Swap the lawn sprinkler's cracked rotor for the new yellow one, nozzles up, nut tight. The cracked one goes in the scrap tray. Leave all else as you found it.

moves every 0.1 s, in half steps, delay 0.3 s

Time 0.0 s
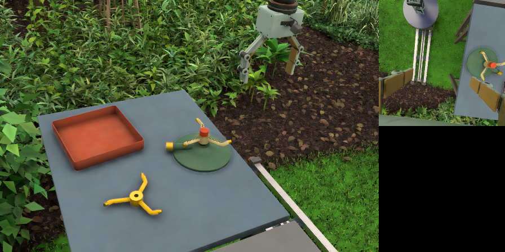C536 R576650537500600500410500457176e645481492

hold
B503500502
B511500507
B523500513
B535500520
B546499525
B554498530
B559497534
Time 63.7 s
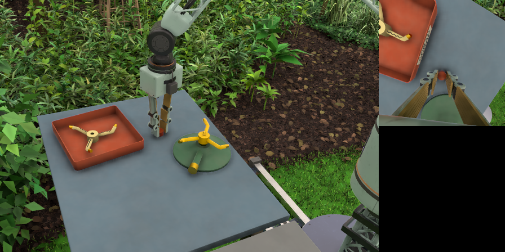C536 R486698519500600500570500572027e560522512

hold
R500476500500498500500
R500450500500496500500
R502416500500486500500
R504400500500478500500
R519394490500472498500
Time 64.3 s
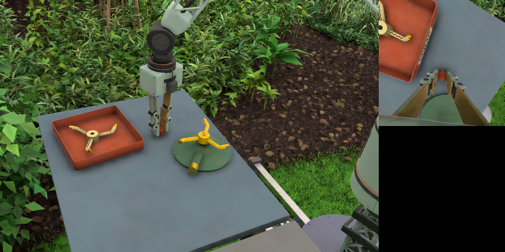C536 R486695519500600500569500572027e561521512

R538406479500472498500
R565438462500472496500
R586466450500472496500
R595490443500472496500
R599498441500472496500
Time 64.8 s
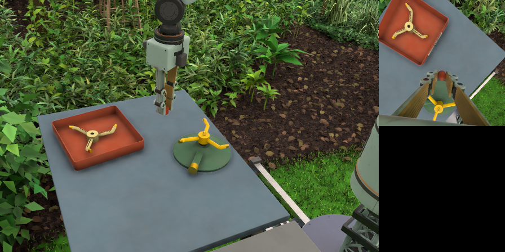C536 R490673517498600500554501584027e574503510

R595506443500472496500
R590514448500472496500
R567526462497476494500
R542532476497482494500
R517526490497490494500
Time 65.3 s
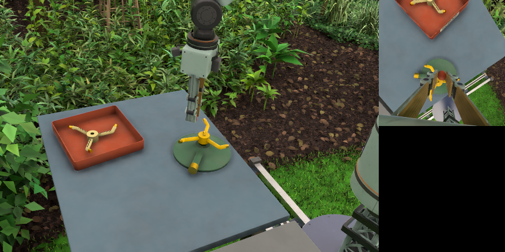C536 R516669502498600501529500596027e587490502

R506510497
hold
hold
R500510500
R500520500
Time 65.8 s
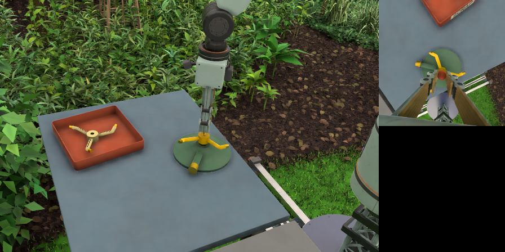C536 R524674498500600500518500598027e587489499

R500526498
R500520498
R500510500500498502500
hold
hold
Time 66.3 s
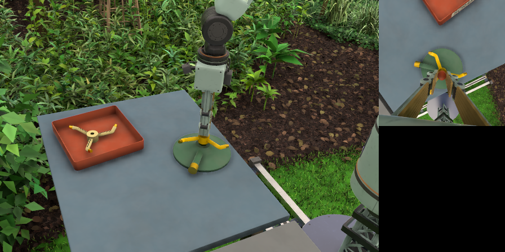C536 R524678497501600500518500598027e585492499

R500508500500524500500
R500508500500550500500
R500508500500568500500
R500508500500576500500
R500508500500582500500
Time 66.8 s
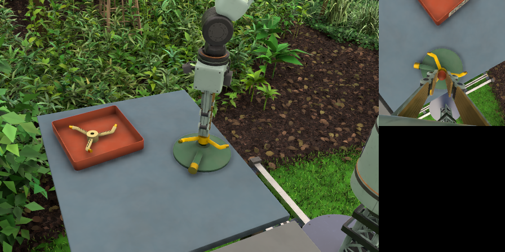C536 R524678497500600500528500596027e585492499

R500506500500584500500
R500506500500584500500
R500506500502582500500
R500506500500584500500
R500506500500584500500
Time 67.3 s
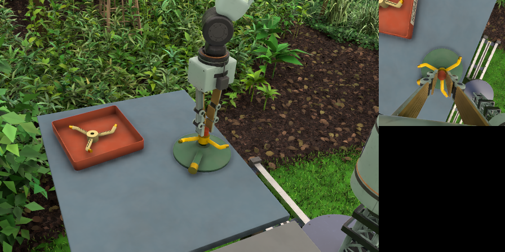C536 R524678498500600500579500561027e585492499

R500506500500584500500
R500506500500582500500
R500506500500582500500
R500506500500586500500
R500506500500586500500
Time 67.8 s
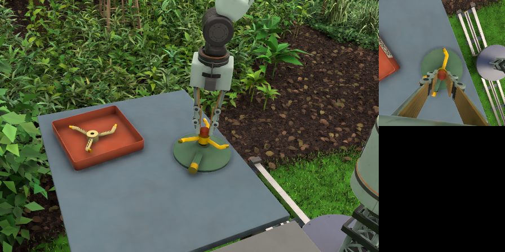C536 R524678497500600500598500483027e585492498

R500506500500586500500
R500506500500586500500
R500506500500586500500
R500506500500586500500
R500506500500588500500
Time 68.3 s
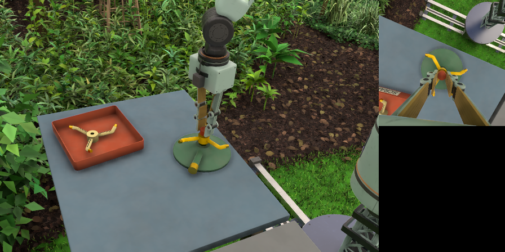C536 R524678497500600500565500424027e585492498

R500504500498588500500
R500504500500586500500
R500504500500586500500
R500504500498586500500
R500504500500586500500
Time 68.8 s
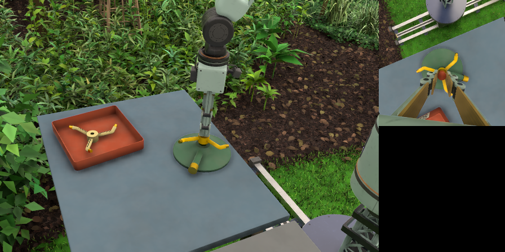C536 R524678497500600500484500401027e585492498

R500504500500586500500
R500504500500586500500
R500504500500586500500
R500504500500586500500
R500504500498586500500
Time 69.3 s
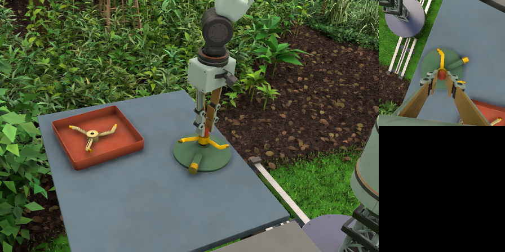C536 R524678497500600500420500441027e584492498

R500504500500588500500
R500504500500586502500
R500504500500586500500
R500504500500586500500
R500502500500586502500
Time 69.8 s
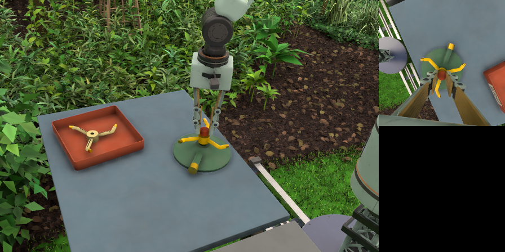C536 R524678497500600500401500515027e584492498

R500502500500584500500
R500502500500582500500
R500502500500584502500
R500502500500578500500
R500502500500550500500
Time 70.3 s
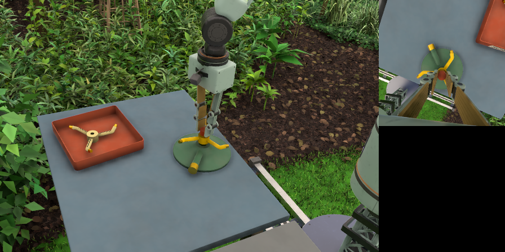C536 R524678497501600499439501579027e584492499

hold
hold
hold
R500502500500500500512
hold
